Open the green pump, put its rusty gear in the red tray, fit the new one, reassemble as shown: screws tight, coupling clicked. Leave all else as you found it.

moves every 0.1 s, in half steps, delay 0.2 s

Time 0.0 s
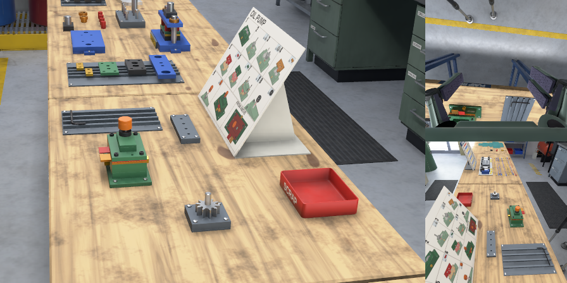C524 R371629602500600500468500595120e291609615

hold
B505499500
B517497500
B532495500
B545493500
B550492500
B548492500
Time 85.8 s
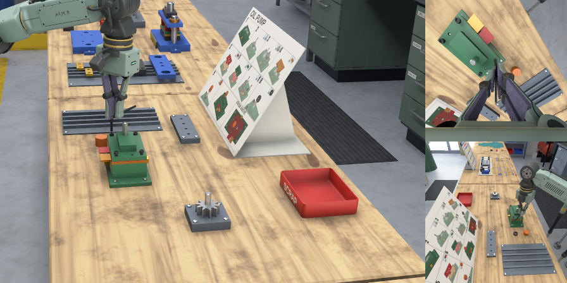C524 R452642602496600501418496557004e372608628

R507500486499610498500e508508502
R503502491500570500500e504508502
R499504496500532500500e497498499
R499510498500512500500
R500514500
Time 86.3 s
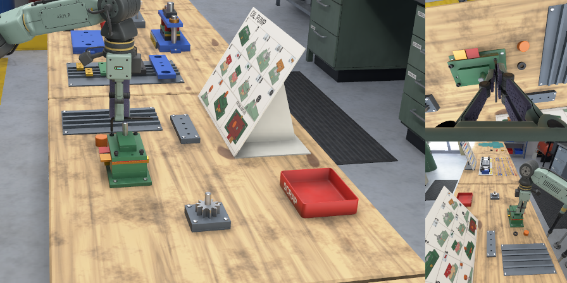C524 R454642599498600504492496600004e375609628

R500512500
hold
hold
R499500506500458500500e489482495
R497500514500416500500
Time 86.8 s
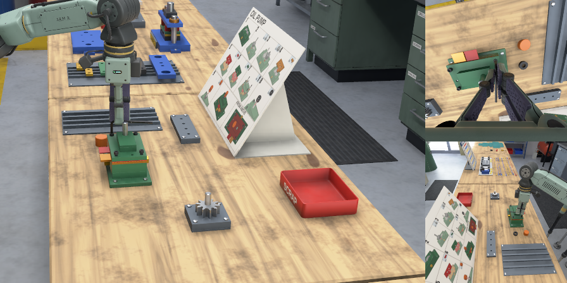C524 R454644599499600504495496600004e374610628

R494498516500398500500e479462487
R492498513500400500500e477460487
R491498511501400502500e479470490
R487498509501402502500e487494499
R486498507500400500500
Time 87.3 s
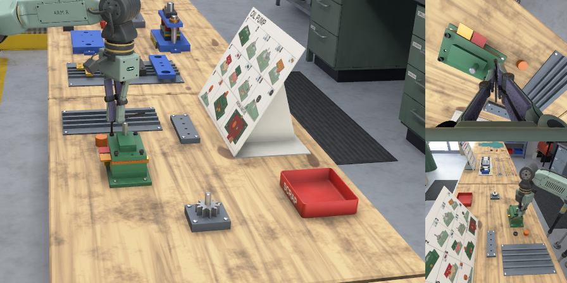C524 R452644602496600501420496560004e369601625

R485498503500402500500e482500502
R486498500501400502500e485502503
R484500498499400503500e486506504
R485500496498402501500
R488498493500416500500e479488494
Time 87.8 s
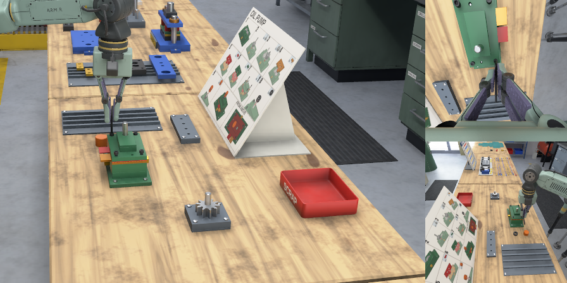C524 R448644603497600498405496470004e364601626

R499490498501490502500e505508504
R511484505499572503500e532530512
R518490505498610501500e542542516
R518498502500618500500e540544514
R518500498500616500500e528516503
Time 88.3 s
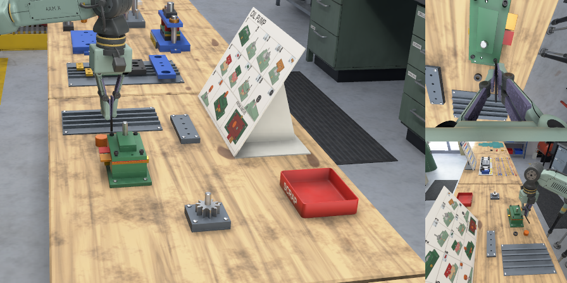C524 R449641603496600498401496484004e368606627

R516500494500618500500e523506499
R514500488502616499500e515498497
R513502487502616499500e513502498
R509500484500616500500e508496497
R504500485500608500500e504500499
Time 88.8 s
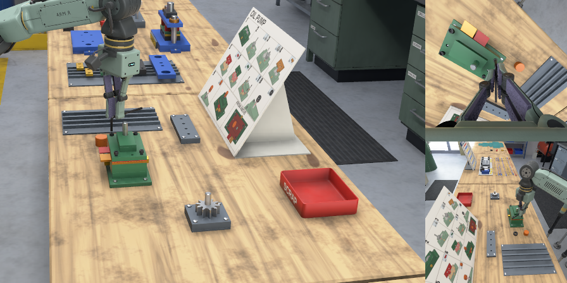C524 R453642601497600503442496581004e374608628

R503500491500572500500e504508502
R502504496500534500500e504510502
R500510500500510500500
R499514498500502500500
R499512498
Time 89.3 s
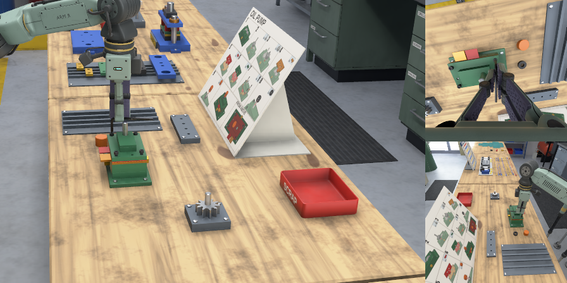C524 R454643599499600504494496600004e375610628

hold
hold
R498500508498458501500
R497500514497416499500e483472492
R494498513500402500500e476462489
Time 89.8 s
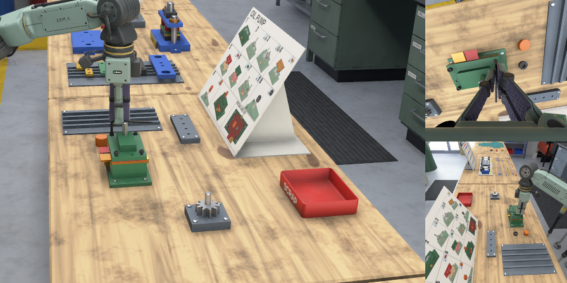C524 R454644599498600504491496599004e375610628

R492498513502400499500e477462487
R488498511500402500500e475466488
R487498509500400500500e479482494
R486498507501400502500e484492498
R486500504499400503500e487500502
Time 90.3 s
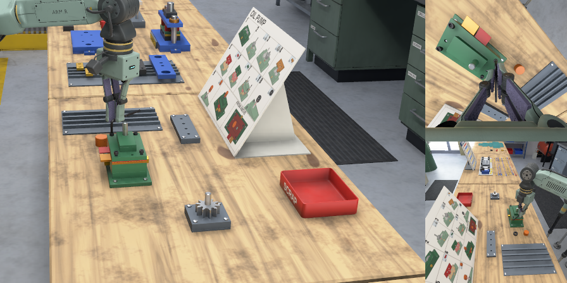C524 R451644603497600500410497544004e368601626

R484500501498400501500e484500501
R484498498500402500500e482502502
R487498494501402502500e483496499
R488498493501416502500e482486495
R499490498500492500500e503500501
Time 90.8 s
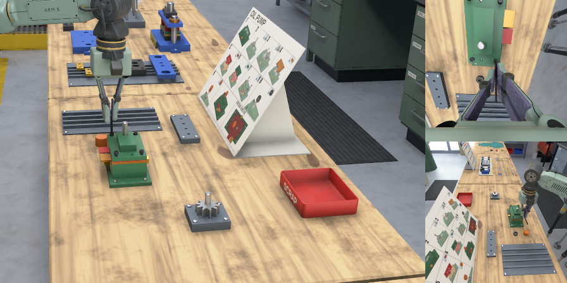C524 R447644603497600497412497453004e363601626

R511484505498572501500e527526511
R516490506498608501500e537532512
R518498502501616502500e534526508
R517500496500618500500e536530507
R516502492500618500500e528518503
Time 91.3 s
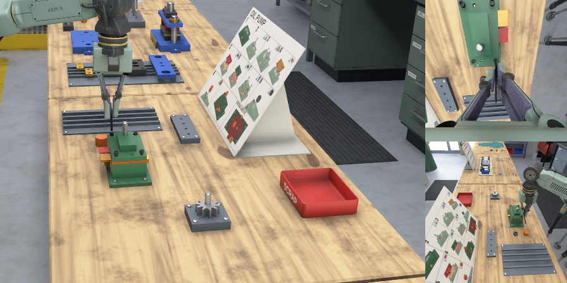C524 R449641603496600498400496494004e367604627

R516502492500618500500e521506498
R512498489502616499500e512496497
R509500484500618500500e509502499
R506500484500610500500e507504500
R502502489500574500500e503504501
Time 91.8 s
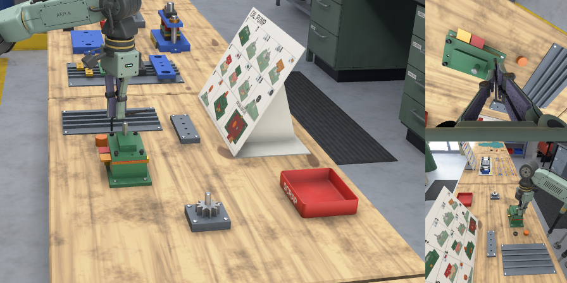C524 R453641600497600503460496592004e374608628

R499502496500534500500e499504503
R500510500
R500516500
R500512500500500500500
hold
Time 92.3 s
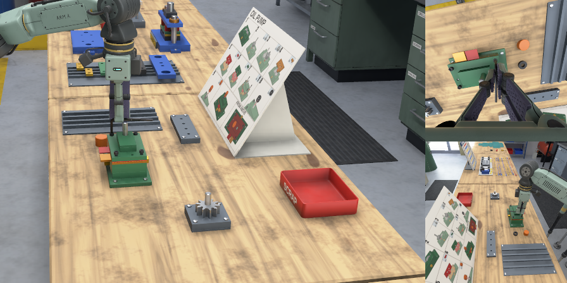C524 R454644599498600504495496600004e375610628

hold
R499500506500458500500
R496500512500416500500e482470491
R493498514500400500500e477460487
R492498513500400500500e477462487
R491498511500402500500e477464487
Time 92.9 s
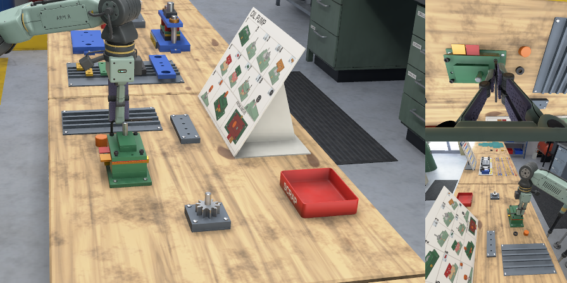C524 R454644600498600503465496593004e373607627

R488498508500402500500e484490498
R486498507501402502500e486496500
R486500504498400501500e486506504
R484500501500402500500e481498501
R484500498500402500500e482502502
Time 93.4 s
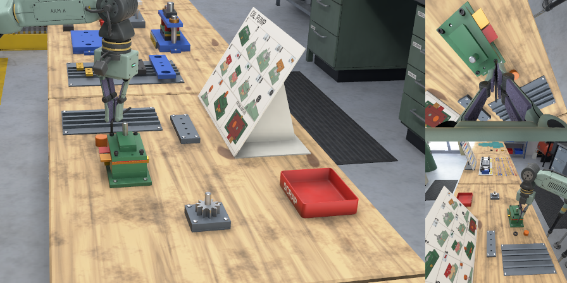C524 R450644603496600499401496516004e366602626

R487500494501402502500e483496499
R488498493499416503500e483482492
R499490498498492501500e501496497
R509484503498572501500e526524509
R516488506500610500500e537530512
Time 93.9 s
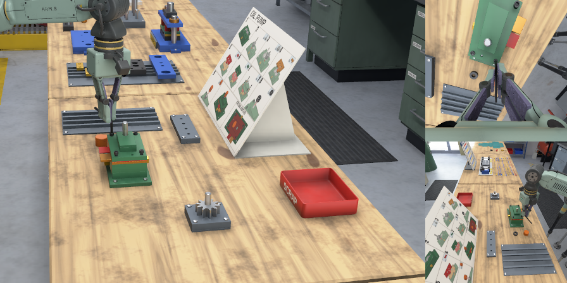C524 R447644602498600497420496441004e362600625

R518498502500616500500e535528510
R518500498500616500500e537532509
R517502493500618500500e533528507
R515502490500620500500e522508500
R511500488502618499500e515500497
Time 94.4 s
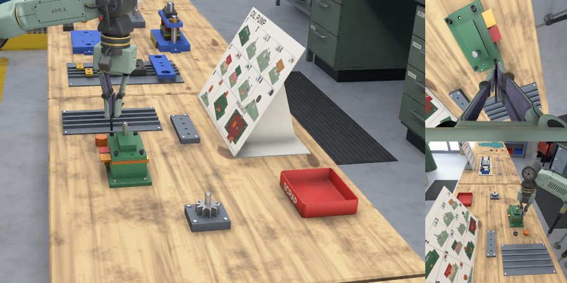C524 R451641603496600499404496527004e370607628

R509498484502614499500e508496497
R506500484500606500500e510506501
R503502491500574500500e506506501
R501504497500534500500e497498499
R499510498
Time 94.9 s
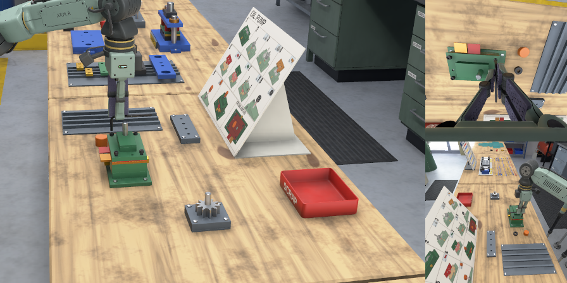C524 R454641599498600504486496599004e375609628

R499516498
R500512500
hold
hold
R500500507500458500500e489484495
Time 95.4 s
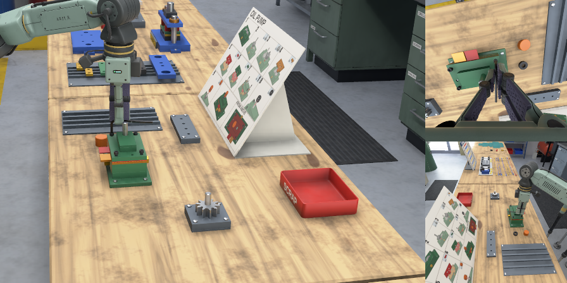C524 R454644599498600504495496600004e374609628

R497500514500416500500
R493498514500402500500e479466490
R492498513500400500500e475462488
R489498509500402500500e478470488
R488498508500402500500e484492498
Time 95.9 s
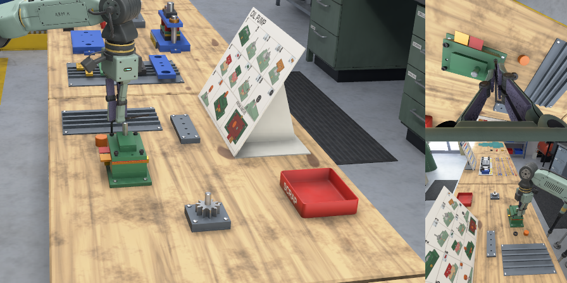C524 R453644602497600502432497573004e370602626

R487498506501402502500e482492498
R485498503501402502500e485500503
R484498501500400500500e483504504
R484500498498400501500e482506505
R485500496498402501500e481490496
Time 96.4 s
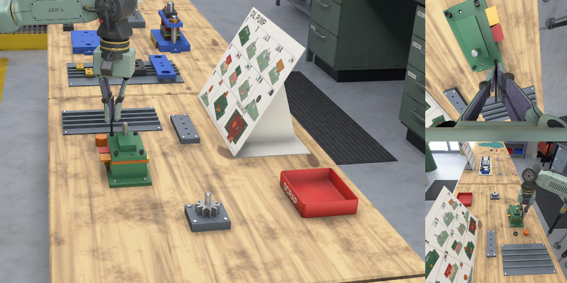C524 R449643603497600500400497498004e366601625

R488498493500416500500e482488495
R499490498500492500500e506512506
R511484505498570501500e532532512
R518490505499610503500e543540514
R518498502501618502500e542540513
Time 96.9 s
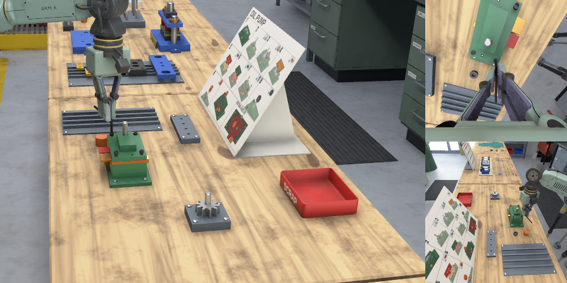C524 R448642603497600497408496462004e365603627

R518500498500616500500e529518504
R516500494500616500500e523508499
R514500488502616499500e517498496
R513500487502618499500e513502498
R509500484500618500500e508496497
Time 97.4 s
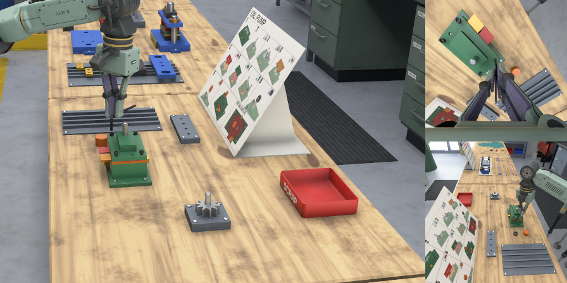C524 R452641602496600501424496565004e373608628

R504502485500608500500e504500499
R503502491500574500500e504506502
R502504496500534500500
R500510500500510500500
R499514498
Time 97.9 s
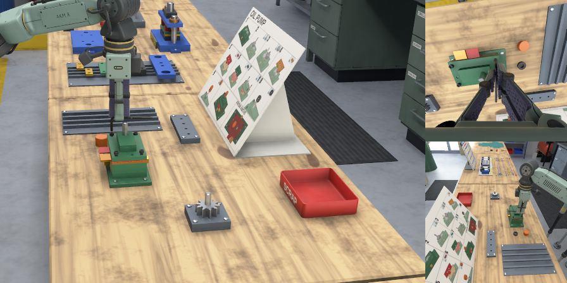C524 R454642599499600504492496600004e375609628

R499510498
hold
hold
R498500508498458501500
R497500514497416499500e483472492
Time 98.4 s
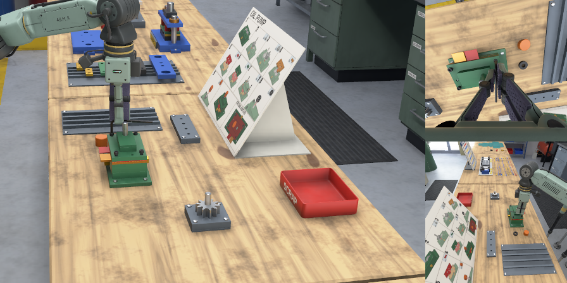C524 R454644599499600504495496600004e375610628

R493498514500400500500e476464489
R492498513500402500500e477464487
R491498511500402500500e476462485
R487498509501400502500e481480493
R486498507501400502500e483494499
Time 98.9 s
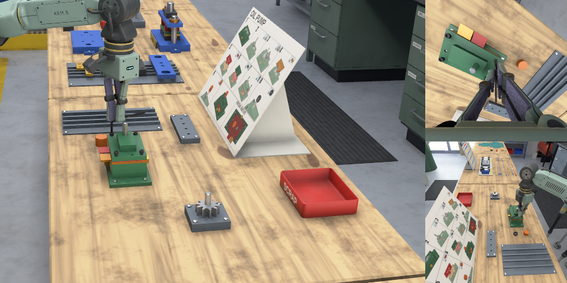C524 R452643602497600500420497560004e369602626

R485500503500400500500e485502503
R484500501500400500500e482500502
R484500498500400500500e482500502
R487500494499400503500e483496499
R488498493499416503500
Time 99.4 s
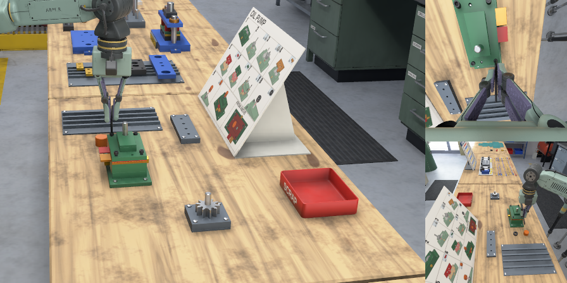C524 R448643603498600498405497470004e364601626

R499492498498492501500
R509484503500572500500
R516488506498610501500e537530512
R518498502500618500500e536524507
R518500498500616500500e534530508
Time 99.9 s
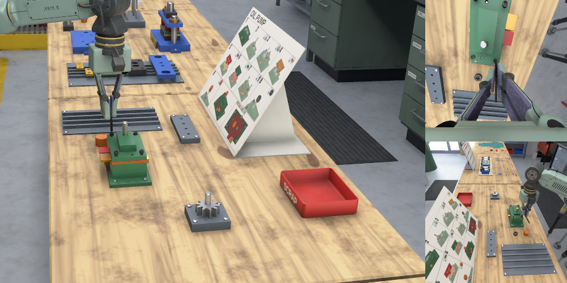C524 R448641603497600498404497473004e364603626

R516500494500616500500e528518503
R515500490500618500500e521506498
R513500487502618499500e514496496
R510500486502616499500e513502498
R507500486500608500500e508506502
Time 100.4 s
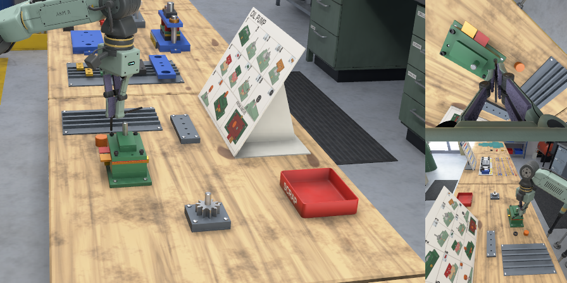C524 R453641602496600501433497574004e373608628

R502502489500570500500e503504501
R499504496500532500500e498502501
R500510500
R500516500
R500512500500500500500
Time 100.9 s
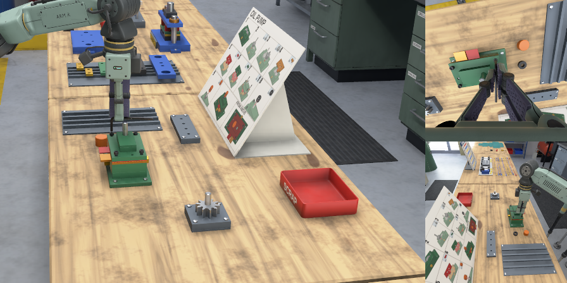C524 R454642599498600503494496600004e375609628

hold
hold
R499500506500458500500
R496500512502416499500e483468489
R494498513502400499500e477460487
R492498513500400500500e479464487
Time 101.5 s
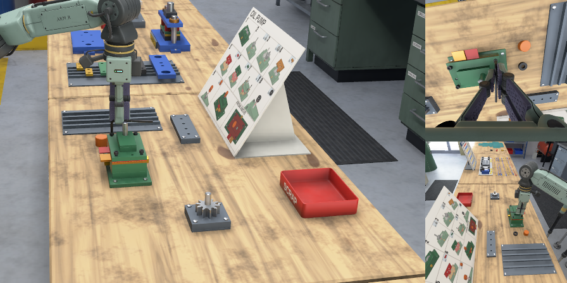C524 R454643599498600503483496598004e374609628

R489498512498400501500e479466487
R488498511501402502500e483488497
R486498507501402502500e484494498
R485500503500402500500e484496501
R484500501500400500500e481496501
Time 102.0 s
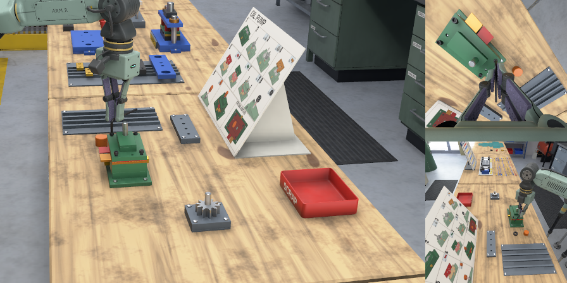C524 R451643603496600501410496543004e369601625

R484500498500402500500e486508504
R487500494499402503500e484500501
R488498493499416503500
R499490498498492501500
R509484503500572500500
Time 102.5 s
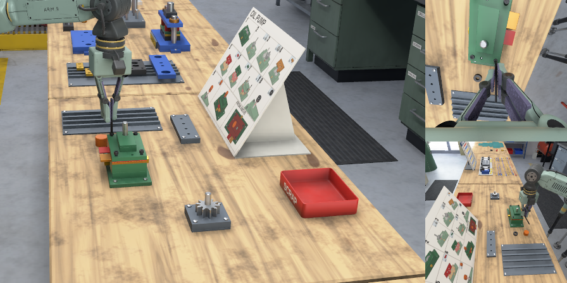C524 R447643603497600497412496452004e363601626

R518488505500610500500e535528510
R518498502501616502500e535520506
R518500498500620500500e536528507
R517502493500618500500e531528506
R515502490500618500500e522510500
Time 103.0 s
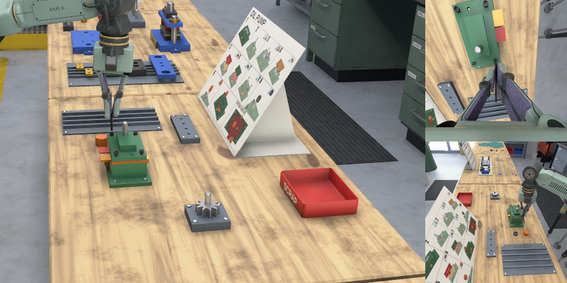C524 R450641603495600499400496505004e369605627

R511498488500616500500e513502498
R507498486500614500500e508496497
R506502484500610500500e508508502
R503502491500572500500e504508502
R502504496500532500500e497498499
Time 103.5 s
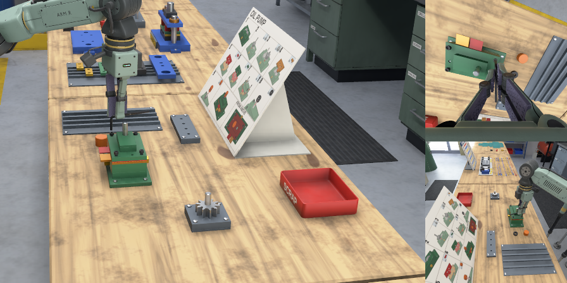C524 R454641600497600504470496595004e375608628

R500510500500510500500
R500514500
R500512500
hold
hold
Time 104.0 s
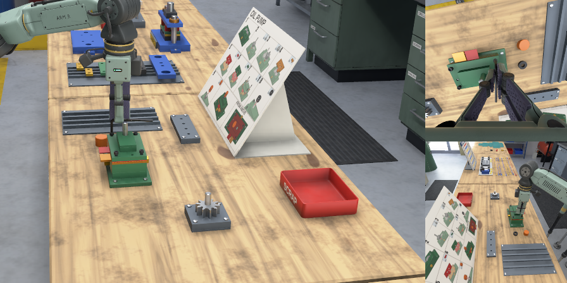C524 R454643599498600504495496600004e375609628

R499500506500458500500e489482495
R496498512502416499500
R494498513502402499500e481466489
R492498513500400500500e479464487
R489498512500400500500e478462486
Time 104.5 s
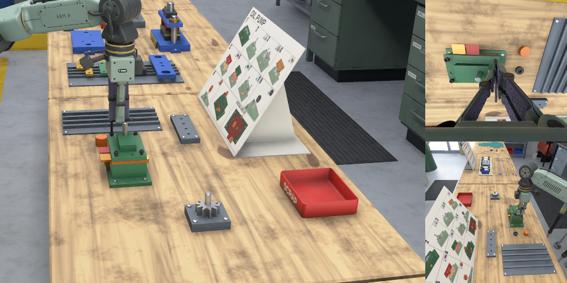C524 R454643600497600504464495593004e373606627

R488498511501400502500e483488497
R486498507501400502500e484494498
R486500504500402500500e486504504
R486500500500402500500e484506506
R484500498498400501500e484508506
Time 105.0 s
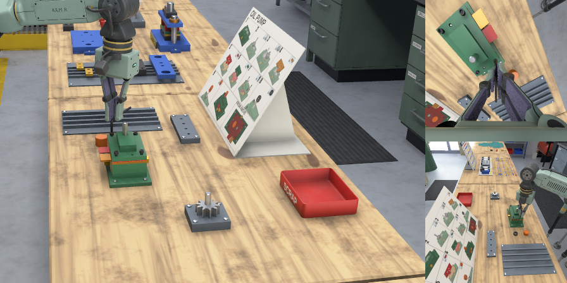C524 R450643603495600500402495517004e367600625

R485500496498402501500e479492497
R488498493499416503500e482488495
R499490498501492502500e508510504
R511484505500574500500e530532513
R517490503498610501500e542542516
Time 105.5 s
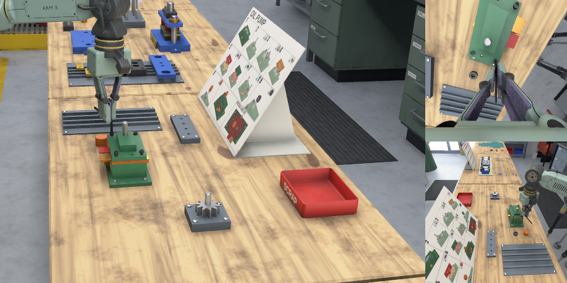C524 R447643602497600496420495440004e362600625

R518498502500616500500e544540512
R518500498500618500500e530516502
R516500494500616500500e523508499
R515500490502616499500e517496496
R513500487502618499500e513500498
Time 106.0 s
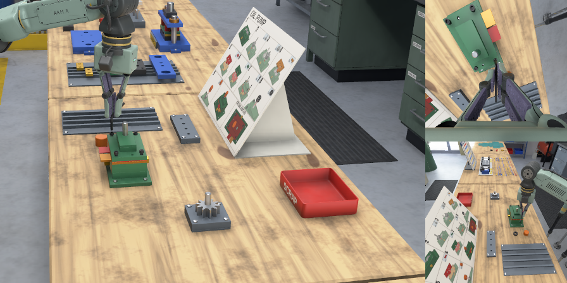C524 R451641603495600500408495538004e373608628

R509500484500616500500e509496496
R504500485500608500500e503500498
R502502489500574500500e501506502
R501504494500534500500e502508503
R502510499500512500500
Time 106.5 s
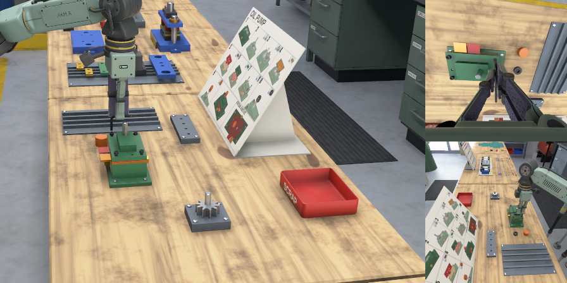C524 R454641600497600505479495598004e375608627

R500516500
hold
hold
hold
R500500507500458500500
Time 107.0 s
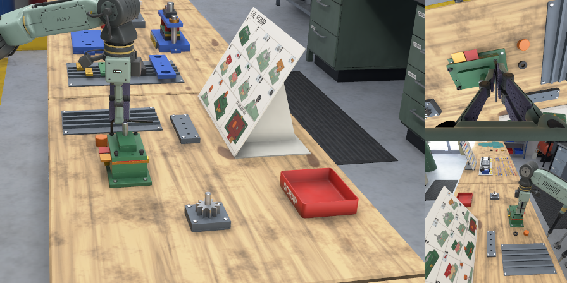C524 R454643599498600505495495600004e375610628

R497500514500416500500e484470491
R494498513500402500500e478462488
R492498513500402500500e478464488
R489498512500400500500e477466487
R487498509500400500500e481482493
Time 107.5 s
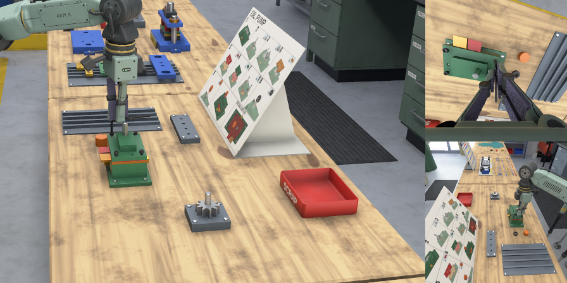C524 R453643601496600503440495580004e371603626

R487498506501402502500e486496500
R485500503501402502500e483492499
R484500501500400500500e481498501
R484500498500400500500e484508506
R485500496498400501500e483504504
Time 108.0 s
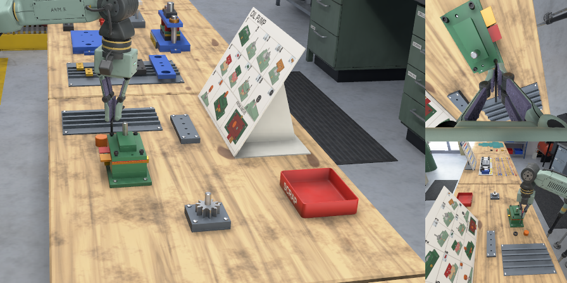C524 R450643603495600499400495507004e367600625

R488498493498416501500e482488495
R499490498498490501500e502500499
R509484503501572502500e530524509
R518488505501610502500e538528511
R518498502500616500500e536524507
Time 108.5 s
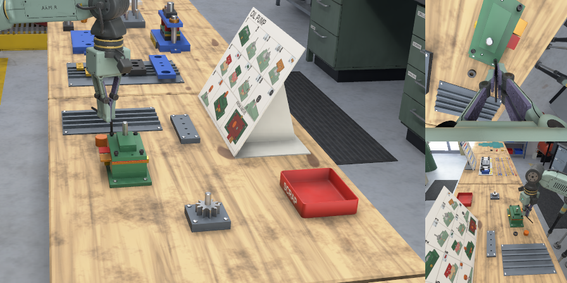C524 R447642603496600496412495453004e365602626

R517500496500616500500e534530508
R516500494500616500500e528518503
R516502492500620500500e522510500
R513500487500616500500e512498497
R509500484502614499500e508498497
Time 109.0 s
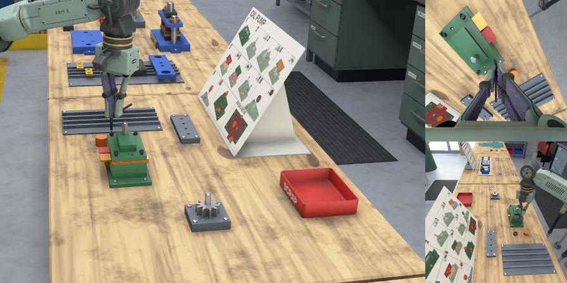C524 R452641603495600501413495548004e373608628

R504500485502608499500e504502499
R502502489500574500500e501504502
R502504496500532500500e501504502
R502510499500512500500
R500516500
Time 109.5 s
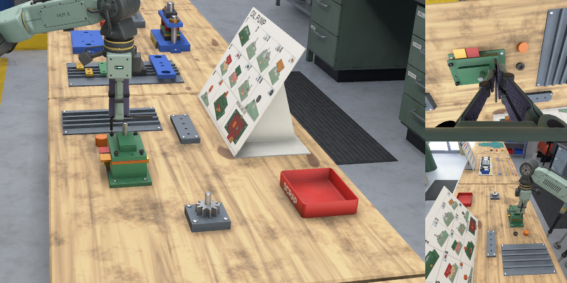C524 R454641599498600505489495599004e375608627

hold
R500504500
hold
hold
R499500506500458500500
R497500514500416500500e486468490
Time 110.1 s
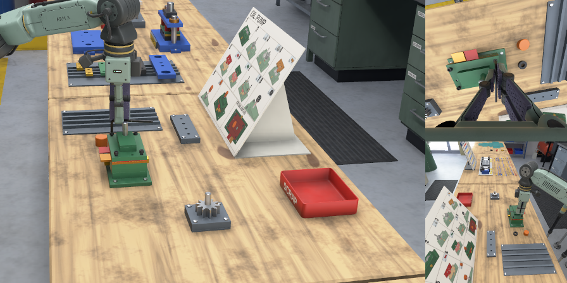C524 R454643599498600505495495600004e375609628

R494498516500400500500e479460487
R492498513500400500500e479464487
R491498511500400500500e478464486
R487498509501400502500e481482493
R486498507501400502500e484494498
